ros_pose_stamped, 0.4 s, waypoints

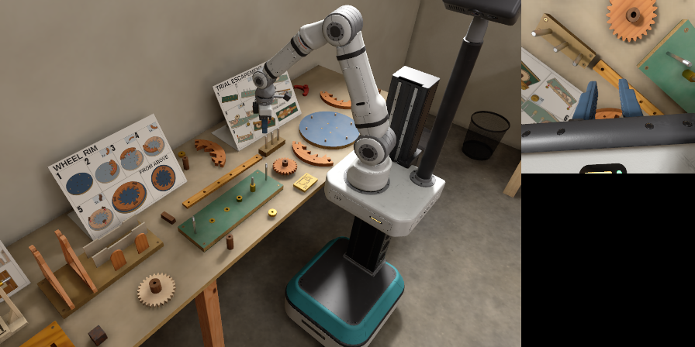R 125 -440 156, 0 1 -100, 70 71 1, 27. Base. Camera 1116 443 1113, -55 -50 -67, -67 74 0
pose: {position: {x: 0.1253, y: -0.4399, z: 0.1557}, orientation: {x: 0.378, y: 0.926, z: 0.006, w: 0.000}}
gripper: {position: 0.0275}
base: {forward: 0.0000, left: 0.0000, turn_left: 0.000}

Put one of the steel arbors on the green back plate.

pose: {position: {x: 0.0831, y: -0.4774, z: 0.1223}, orientation: {x: 0.421, y: 0.907, z: 0.001, w: -0.002}}
gripper: {position: 0.0244}
base: {forward: 0.0001, left: 0.0001, turn_left: -0.001}
